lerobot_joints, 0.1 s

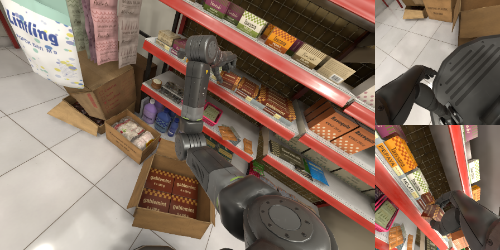R joints 76 24 15 100 -60 -98 -2, 501 -617 831, -35 -58 -73, 32 -81 49, 33, tips 15 25 124, 24 72 125, 6 72 125, -11 43 56, -22 42 51. L joints -26 14 -14 122 9 -47 2, 171 131 304, -35 -13 -93, -91 28 31, 96, tips 15 12 123, 21 -106 124, 4 -106 125, -13 -107 122, -28 -104 102. Torso joints 26. Base. Head -48 29. Camera 288 -69 1047, 30 -65 -70, -66 -67 35
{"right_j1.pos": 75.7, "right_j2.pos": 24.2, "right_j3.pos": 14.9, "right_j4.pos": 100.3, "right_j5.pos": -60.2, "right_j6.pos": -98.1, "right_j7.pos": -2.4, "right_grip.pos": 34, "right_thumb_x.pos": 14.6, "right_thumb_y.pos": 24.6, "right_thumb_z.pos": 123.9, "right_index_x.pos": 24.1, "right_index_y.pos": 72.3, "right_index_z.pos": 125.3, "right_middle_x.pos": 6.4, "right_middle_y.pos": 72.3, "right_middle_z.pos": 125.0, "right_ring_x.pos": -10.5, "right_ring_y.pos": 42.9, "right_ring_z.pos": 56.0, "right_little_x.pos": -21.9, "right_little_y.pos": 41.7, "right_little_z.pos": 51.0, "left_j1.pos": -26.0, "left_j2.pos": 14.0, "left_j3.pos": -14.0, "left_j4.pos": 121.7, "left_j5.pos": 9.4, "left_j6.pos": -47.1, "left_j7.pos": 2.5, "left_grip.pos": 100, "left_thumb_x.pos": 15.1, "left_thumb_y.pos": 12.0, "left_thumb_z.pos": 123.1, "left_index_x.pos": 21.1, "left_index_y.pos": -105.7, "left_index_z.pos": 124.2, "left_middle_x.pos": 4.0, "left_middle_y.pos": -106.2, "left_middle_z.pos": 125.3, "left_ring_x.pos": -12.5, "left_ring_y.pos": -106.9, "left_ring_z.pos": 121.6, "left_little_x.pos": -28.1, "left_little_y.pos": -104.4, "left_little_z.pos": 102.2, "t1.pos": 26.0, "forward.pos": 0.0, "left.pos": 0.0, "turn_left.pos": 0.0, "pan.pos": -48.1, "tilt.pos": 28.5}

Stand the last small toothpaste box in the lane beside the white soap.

{"right_j1.pos": 77.3, "right_j2.pos": 25.1, "right_j3.pos": 15.3, "right_j4.pos": 98.1, "right_j5.pos": -59.2, "right_j6.pos": -96.6, "right_j7.pos": -1.9, "right_grip.pos": 19, "right_thumb_x.pos": 18.6, "right_thumb_y.pos": 62.6, "right_thumb_z.pos": 107.9, "right_index_x.pos": 21.0, "right_index_y.pos": 51.6, "right_index_z.pos": 119.4, "right_middle_x.pos": 5.6, "right_middle_y.pos": 53.3, "right_middle_z.pos": 117.1, "right_ring_x.pos": -10.3, "right_ring_y.pos": 42.7, "right_ring_z.pos": 56.0, "right_little_x.pos": -21.5, "right_little_y.pos": 41.6, "right_little_z.pos": 51.1, "left_j1.pos": -26.0, "left_j2.pos": 14.0, "left_j3.pos": -14.0, "left_j4.pos": 121.7, "left_j5.pos": 9.4, "left_j6.pos": -47.2, "left_j7.pos": 2.5, "left_grip.pos": 100, "left_thumb_x.pos": 15.0, "left_thumb_y.pos": 12.0, "left_thumb_z.pos": 123.1, "left_index_x.pos": 21.1, "left_index_y.pos": -105.7, "left_index_z.pos": 124.2, "left_middle_x.pos": 4.0, "left_middle_y.pos": -106.2, "left_middle_z.pos": 125.3, "left_ring_x.pos": -12.5, "left_ring_y.pos": -106.9, "left_ring_z.pos": 121.5, "left_little_x.pos": -28.1, "left_little_y.pos": -104.4, "left_little_z.pos": 102.2, "t1.pos": 25.9, "forward.pos": -0.1, "left.pos": -0.1, "turn_left.pos": 0.0, "pan.pos": -48.1, "tilt.pos": 28.6}
